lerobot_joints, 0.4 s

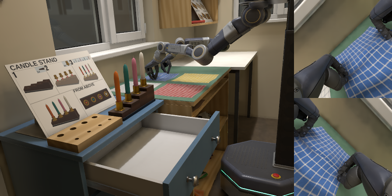R joints 9 58 -51 47 29 -56 20, 699 -93 774, 1 0 -100, 99 15 0, 0, tips 16 28 124, 21 42 122, 5 41 122, -10 42 56, -22 42 51. L joints 6 56 -38 45 23 -57 13, 705 100 774, 1 0 -100, -99 16 -1, 0, tips 16 -30 123, 22 -44 123, 6 -42 123, -10 -42 56, -22 -42 51. Torso joints 505. Base. Camera -57 1534 1121, 48 -83 -29, -88 -48 -8
{"right_j1.pos": 9.3, "right_j2.pos": 58.4, "right_j3.pos": -51.4, "right_j4.pos": 46.9, "right_j5.pos": 29.4, "right_j6.pos": -56.3, "right_j7.pos": 20.3, "right_grip.pos": 0, "right_thumb_x.pos": 15.8, "right_thumb_y.pos": 28.0, "right_thumb_z.pos": 123.6, "right_index_x.pos": 21.5, "right_index_y.pos": 41.6, "right_index_z.pos": 122.5, "right_middle_x.pos": 5.3, "right_middle_y.pos": 40.6, "right_middle_z.pos": 122.2, "right_ring_x.pos": -10.1, "right_ring_y.pos": 42.2, "right_ring_z.pos": 56.1, "right_little_x.pos": -21.9, "right_little_y.pos": 42.1, "right_little_z.pos": 51.1, "left_j1.pos": 5.6, "left_j2.pos": 55.9, "left_j3.pos": -37.9, "left_j4.pos": 44.9, "left_j5.pos": 22.5, "left_j6.pos": -57.2, "left_j7.pos": 13.3, "left_grip.pos": 0, "left_thumb_x.pos": 15.6, "left_thumb_y.pos": -30.1, "left_thumb_z.pos": 123.3, "left_index_x.pos": 22.4, "left_index_y.pos": -43.5, "left_index_z.pos": 123.3, "left_middle_x.pos": 5.7, "left_middle_y.pos": -42.4, "left_middle_z.pos": 123.1, "left_ring_x.pos": -9.9, "left_ring_y.pos": -42.3, "left_ring_z.pos": 56.1, "left_little_x.pos": -21.7, "left_little_y.pos": -41.7, "left_little_z.pos": 50.9, "t1.pos": 504.7, "forward.pos": 0.0, "left.pos": 0.0, "turn_left.pos": 0.0}

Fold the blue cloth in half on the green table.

{"right_j1.pos": 9.3, "right_j2.pos": 58.2, "right_j3.pos": -51.5, "right_j4.pos": 47.2, "right_j5.pos": 29.0, "right_j6.pos": -56.1, "right_j7.pos": 20.6, "right_grip.pos": 0, "right_thumb_x.pos": 18.5, "right_thumb_y.pos": 56.8, "right_thumb_z.pos": 112.6, "right_index_x.pos": 18.3, "right_index_y.pos": 32.5, "right_index_z.pos": 117.4, "right_middle_x.pos": 4.3, "right_middle_y.pos": 32.9, "right_middle_z.pos": 116.9, "right_ring_x.pos": -10.1, "right_ring_y.pos": 42.7, "right_ring_z.pos": 55.7, "right_little_x.pos": -21.5, "right_little_y.pos": 42.2, "right_little_z.pos": 51.0, "left_j1.pos": 5.7, "left_j2.pos": 55.8, "left_j3.pos": -37.9, "left_j4.pos": 45.3, "left_j5.pos": 22.5, "left_j6.pos": -57.3, "left_j7.pos": 13.3, "left_grip.pos": 0, "left_thumb_x.pos": 18.4, "left_thumb_y.pos": -58.9, "left_thumb_z.pos": 112.2, "left_index_x.pos": 18.6, "left_index_y.pos": -33.5, "left_index_z.pos": 118.5, "left_middle_x.pos": 4.2, "left_middle_y.pos": -32.9, "left_middle_z.pos": 116.9, "left_ring_x.pos": -9.9, "left_ring_y.pos": -42.8, "left_ring_z.pos": 55.6, "left_little_x.pos": -21.0, "left_little_y.pos": -40.8, "left_little_z.pos": 51.4, "t1.pos": 504.2, "forward.pos": -0.1, "left.pos": 0.2, "turn_left.pos": 0.0}
